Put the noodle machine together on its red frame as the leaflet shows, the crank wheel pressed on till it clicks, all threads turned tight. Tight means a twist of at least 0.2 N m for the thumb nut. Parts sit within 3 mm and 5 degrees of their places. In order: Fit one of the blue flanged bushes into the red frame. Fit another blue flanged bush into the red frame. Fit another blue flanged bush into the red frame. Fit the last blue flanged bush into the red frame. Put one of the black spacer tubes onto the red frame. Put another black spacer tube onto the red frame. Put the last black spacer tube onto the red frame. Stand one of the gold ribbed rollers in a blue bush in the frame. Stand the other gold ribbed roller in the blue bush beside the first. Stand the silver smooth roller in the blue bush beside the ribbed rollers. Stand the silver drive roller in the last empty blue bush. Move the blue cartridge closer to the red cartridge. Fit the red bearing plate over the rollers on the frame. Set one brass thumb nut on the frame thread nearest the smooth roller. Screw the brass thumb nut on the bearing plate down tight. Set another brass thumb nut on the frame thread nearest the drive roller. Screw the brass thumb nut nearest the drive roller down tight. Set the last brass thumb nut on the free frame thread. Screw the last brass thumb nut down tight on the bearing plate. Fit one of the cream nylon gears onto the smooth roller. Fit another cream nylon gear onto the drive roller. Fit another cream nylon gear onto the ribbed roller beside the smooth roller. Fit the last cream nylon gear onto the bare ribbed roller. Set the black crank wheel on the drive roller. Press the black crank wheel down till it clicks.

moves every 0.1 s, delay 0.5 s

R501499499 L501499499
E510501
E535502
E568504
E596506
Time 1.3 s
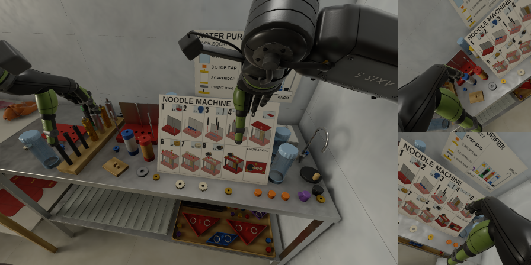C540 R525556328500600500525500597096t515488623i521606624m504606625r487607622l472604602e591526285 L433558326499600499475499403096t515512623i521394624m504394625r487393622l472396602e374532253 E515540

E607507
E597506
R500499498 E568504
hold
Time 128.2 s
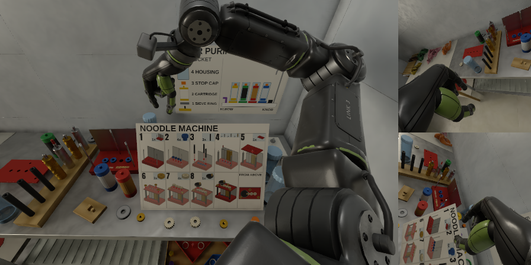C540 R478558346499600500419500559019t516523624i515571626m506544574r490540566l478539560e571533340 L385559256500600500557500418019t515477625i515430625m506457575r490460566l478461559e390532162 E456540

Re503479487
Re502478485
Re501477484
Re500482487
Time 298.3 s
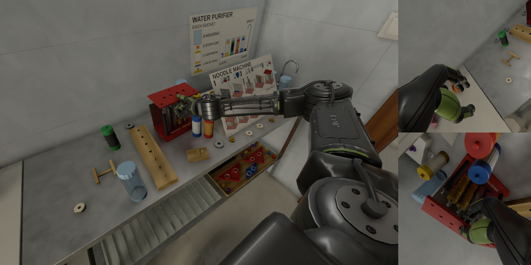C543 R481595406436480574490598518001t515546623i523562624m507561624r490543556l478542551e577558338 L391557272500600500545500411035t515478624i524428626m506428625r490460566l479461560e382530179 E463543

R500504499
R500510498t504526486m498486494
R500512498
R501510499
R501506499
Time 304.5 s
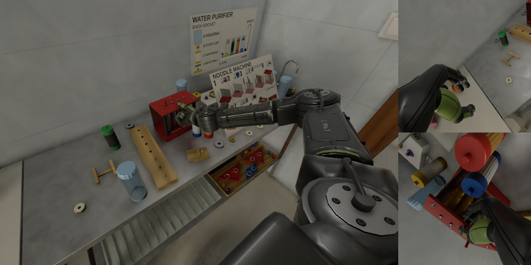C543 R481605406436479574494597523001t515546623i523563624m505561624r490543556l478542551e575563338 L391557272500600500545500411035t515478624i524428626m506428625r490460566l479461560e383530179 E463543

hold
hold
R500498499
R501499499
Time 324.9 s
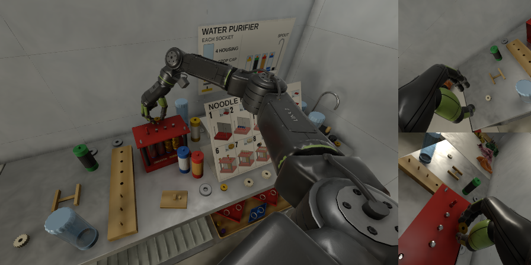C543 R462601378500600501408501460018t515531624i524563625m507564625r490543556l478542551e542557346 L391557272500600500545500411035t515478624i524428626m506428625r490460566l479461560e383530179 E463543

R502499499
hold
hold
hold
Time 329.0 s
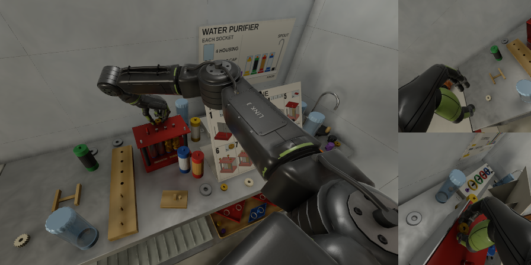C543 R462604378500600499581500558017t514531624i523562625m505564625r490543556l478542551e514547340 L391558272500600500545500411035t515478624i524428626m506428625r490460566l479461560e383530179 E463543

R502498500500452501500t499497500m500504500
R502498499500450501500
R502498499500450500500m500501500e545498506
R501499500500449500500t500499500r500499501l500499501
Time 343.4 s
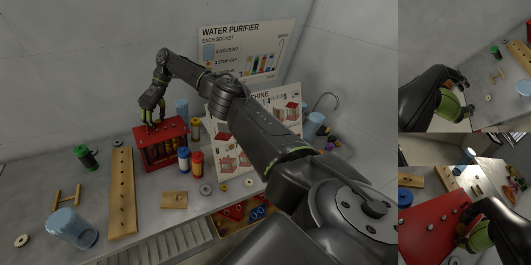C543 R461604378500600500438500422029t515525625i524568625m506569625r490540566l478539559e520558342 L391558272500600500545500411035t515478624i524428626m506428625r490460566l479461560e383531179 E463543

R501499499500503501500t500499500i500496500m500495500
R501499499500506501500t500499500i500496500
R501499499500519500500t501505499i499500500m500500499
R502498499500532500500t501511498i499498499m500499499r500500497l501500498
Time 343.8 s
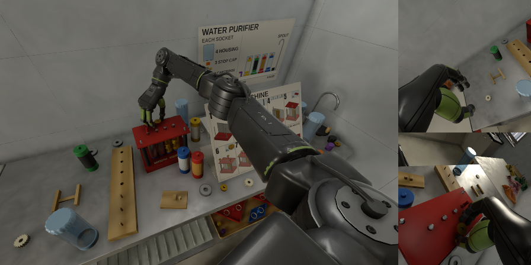C543 R462604378500600500438500422026t515526625i524567625m506568625r490540566l478539559e520558342 L391558272500600500545500411035t515478624i524428626m506428625r490460566l479461560e383531178 E463543

R503498499500540500500t502515496i499497498m500498498e554503506
R502498498500545500500t503512497i499495499r500500497l501501497
R500497497500547501500t503512497i499493498m500496499r500500497
R499496497500546501500l500500498
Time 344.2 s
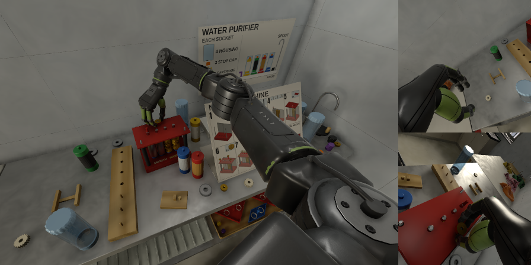C543 R462604378500600500434500425021t515527624i524563625m506562625r490540566l478539559e523559343 L391558272500600500545500411035t515478624i524428626m506428625r490460566l479461560e383531178 E463543

R499497497500544501500t504511497r500500497l500500498
R499497497500542501500t505512497l500500498
R499496497500540500500r500501497l500501498
R499496497500541500500
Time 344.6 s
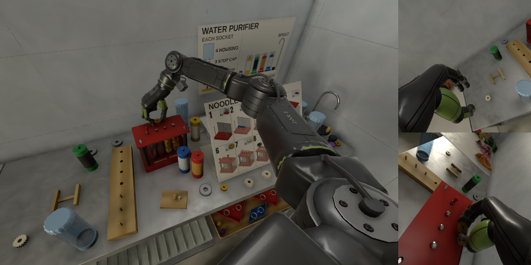C544 R462604378501600500404501471017t513531624i524564625m506562624r490540563l479540557e545560345 L391557271500600500545500411035t515478624i524428626m506428625r490460566l479461560e382531178 E463543

R498496497501544500500t506511497r500501498l500501498
R498496498501547500500
R498496498501549500500
R497496498501550500500m500496498r500501499l500501499
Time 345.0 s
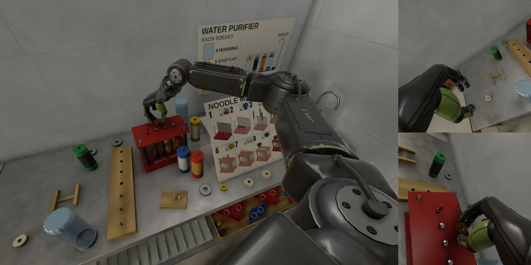C543 R462604378500600500407501536017t512530624i524563625m506561624r490540560l479540554e556556344 L391557272500600500545500411035t515478624i524428626m506428625r490460566l479461560e382531178 E463543

R497496499500551500500e454497501
R498496499500551500500e451497498
R498496499501551499500t506512497r499501499e449499495
R498496499500551499500e448496491 Le500501502
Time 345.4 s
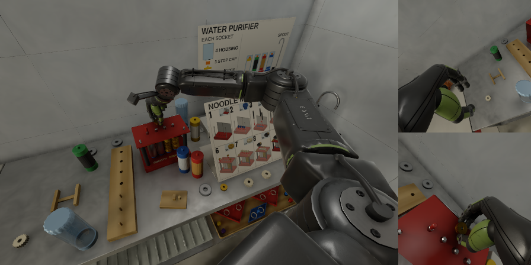C543 R462604378500600499446501584017t513530624i524563625m506561624r490541557l478541552e552554345 L391557272500600500545500411035t515478624i524428626m506428625r490460566l479461560e382531178 E463543

R498496499500551499500e449485487 Le500500502
R498496500501543499500e454482486
R499495500501524499500e475487490
hold
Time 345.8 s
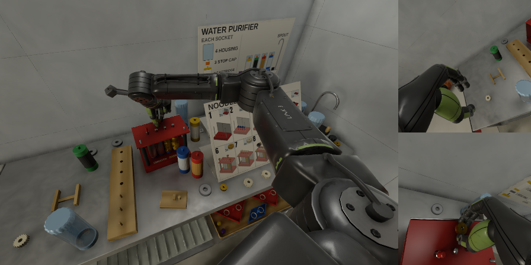C543 R463604378499600499517501599017t513530624i524563625m506561624r490542556l478542551e535554345 L391557272500600500545500411035t515478624i524428626m506428625r490460566l479461560e382531179 E463543

hold
hold
R499496501501498501500t504507499i499495499m500497499
R499496501501492501500t501501500i500499500m500499500e505491501
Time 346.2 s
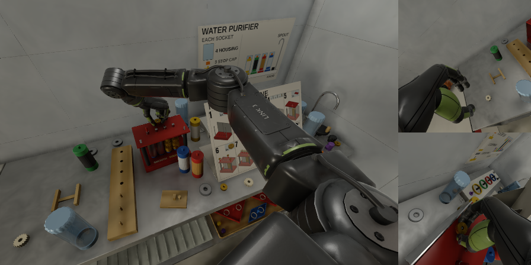C543 R463604378500600499577500564017t513530624i524563625m506561624r490543556l478542551e516550341 L391557272500600500545500411035t515478624i524428626m506428625r490460566l479461560e382531179 E463543

R499496502500475500500t500498500i500502500m500502500e517486505
R499497502500459500500t500496500i500504500m500504500e532485508
R500498501500450500500
R501499499500449500500i500502500
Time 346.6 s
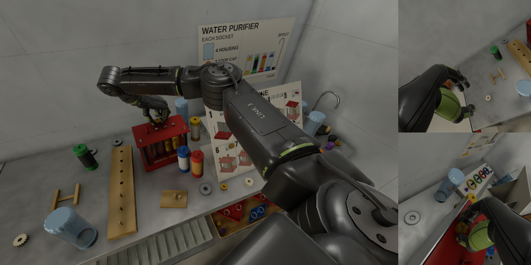C543 R463603377501600500581500559017t513530624i524563625m506561624r490543556l478542551e514548340 L391557272500600500545500411035t515478624i524428626m506428625r490460566l479461560e382531179 E463543

R501497499500450501500m500501500r500500501
R501498500500450501500t501499500m500502500r500498503l500500503
R501499500500450501500r501497503l501498504
R501500500500451500500r500498503
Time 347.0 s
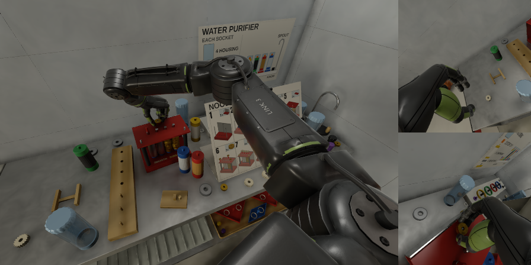C543 R462603378500600500557500582023t513528624i524566625m506565625r490543556l478542551e522544343 L391557272500600500545500411035t515478624i524428626m506428625r490460566l479461560e383531179 E463543

R501499500500453500500t501500500r500498503l501497504e529504498
R501499500500457501500r500501504l500499504
R501499501500459501500m500501501r500501504
R501500501500461501500r500501503l500500502
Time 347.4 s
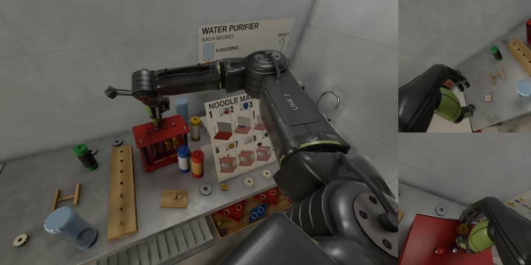C543 R462603378500600500485500599026t513526624i524568625m506567625r490542557l478542552e542544345 L391557272500600500545500411035t515478624i524428626m506428625r490460566l479461560e383531179 E463543

R501499500500462501500r500500502
R501499500500462500500r500500502
R500499500500460500500e481527503 Le500499501
R500500499500457500500e470529502
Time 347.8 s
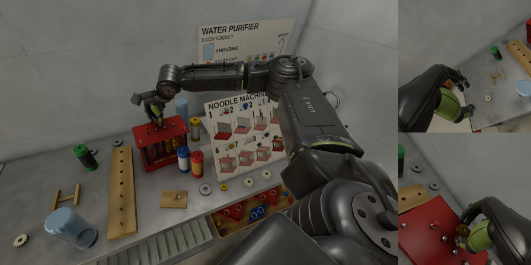C543 R461603377501600500425500566027t515526624i524568625m506568625r490539562l479539557e554547345 L391557272500600500545500411035t515478624i524428626m506428625r490460566l479461560e382531179 E463543

R501502499500454500500
R500500499501454501500
R500499498501459501500
R501499499501465500500
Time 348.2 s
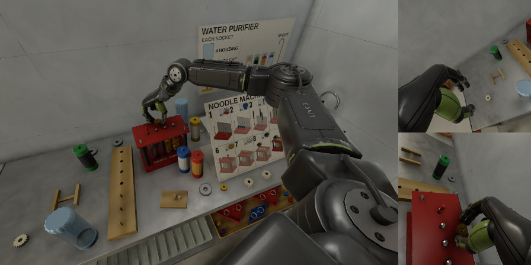C543 R462604378500600500401500516028t515525624i524568625m506569626r490540565l478539559e554552345 L391557272500600500545500411035t515478624i524428626m506428625r490460566l479461560e382531179 E463543

R501499499501472499500
R501499499501485499500
hold
hold
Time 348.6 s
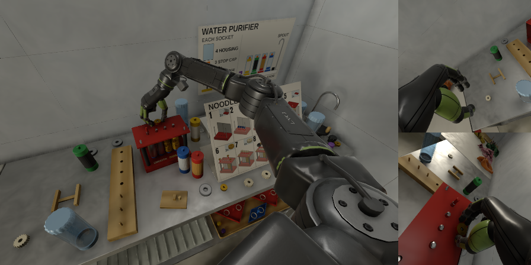C543 R461604378500600500412500452028t515525624i524568625m506569626r490540566l478539559e538560345 L391557272500600500545500411035t515478624i524428626m506428625r490460566l479461560e382531179 E463543

hold
R502499500500500500500
Rt500503500i500497500m500496500
Rt500505500i500495500m500494500
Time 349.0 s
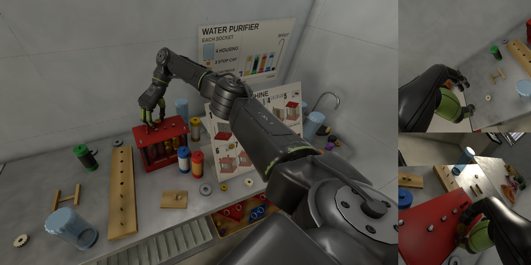C543 R461604377500600500437499422029t515525624i524568625m506569626r490540566l478539559e521558343 L391557272500600500545500411035t515478624i524428626m506428625r490460566l479461560e383531179 E463543

R501499498500502500500i500495500m500494500
R502499498500503500500t500501500m500498500
R502499499500505500500t500505499m500499499r500500499
R501499499500516500500t501510497i499497499m500497498r500500497l501500498
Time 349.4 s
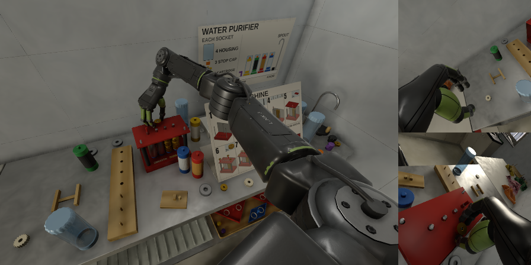C543 R462604378500600500438500422028t515525624i524568625m506569626r490540566l478539559e520558342 L391557272500600500545500411035t515478624i524428626m506428625r490460566l479461560e383531179 E463543

R501499499500530500500t502513496i499495498m500496497e546505508
R502498499500538500500r500500497l501501497
R502498498500544500500t503513497i499494498m500496499r500500497
R501497498500547501500t504512497i499493498l500500498
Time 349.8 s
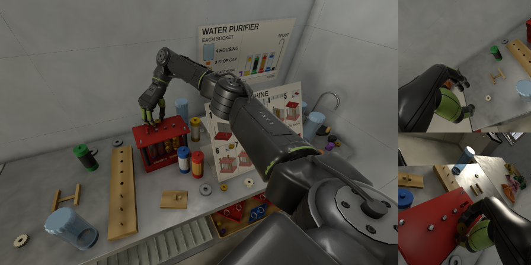C543 R462604378500600500436500423021t515527625i524563626m506562626r490540566l478539559e522558343 L391557272500600500545500411035t515478624i524428626m506428625r490460566l479461560e383531179 E463543

R500497498500547501500r500500497l500500498
R499497497500544501500l500500498e525486498
R499497497501541501500
R499497497500540500500t505512497r500501497l500501498
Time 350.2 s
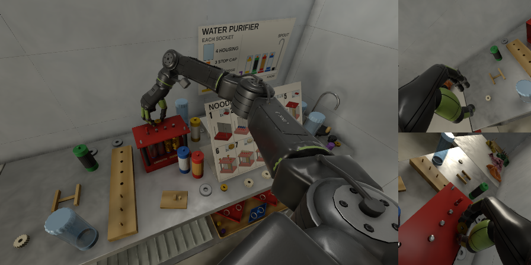C543 R462604378501600500412501452017t513530624i524563625m506561624r490540563l479539557e538560345 L391557271500600500545500411035t515478624i524428626m506428625r490460566l479461560e383531178 E463543

R499496498500541500500e496496501 Le500499501
R498496498500544500500
R498496498501546500500t506512497m500495498r500501499l500501499
R498496498501548500500
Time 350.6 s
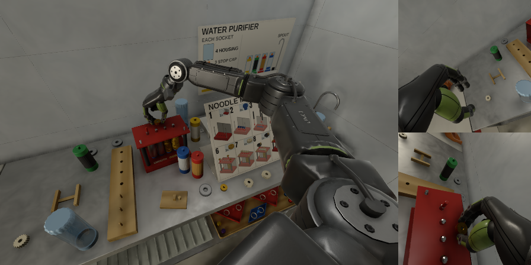C543 R462604378501600500402501518017t513530624i524563625m506560624r490540560l479540554e554557344 L391557272500600500545500411035t515478624i524428626m506428625r490460566l479461560e382531178 E463543

R498496498501550499500
R498496499500551499500t506512497r499501499e454496501
R498496499500552499500e451497499
R498496499501551499500e449500496
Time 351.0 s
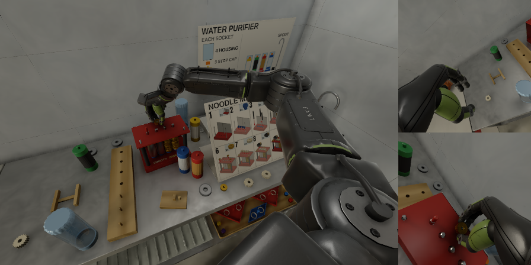C543 R462604378500600499430501571017t513530624i524563625m506561624r490541557l478541552e555555344 L391557272500600500545500411035t515478624i524428626m506428625r490460566l479461560e382531178 E463543

R498496499501551499500e449501492
R498496499500551499500e449492488 Le500500500
R498496500500546499500e452485486
R499496500501529499500e471486489
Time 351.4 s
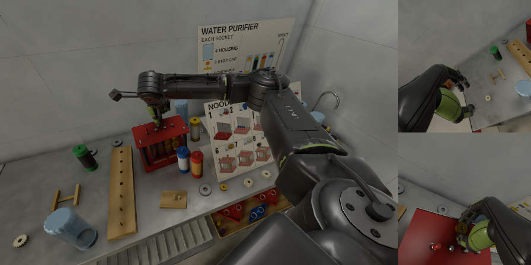C543 R463605378500600499495501600017t513530624i524563625m506560624r490542556l478542551e541554346 L391557272500600500545500411035t515478624i524428626m506428625r490460566l479461560e382531179 E463543

hold
hold
hold
R499496502500497500500t504508498i499495498m500496498
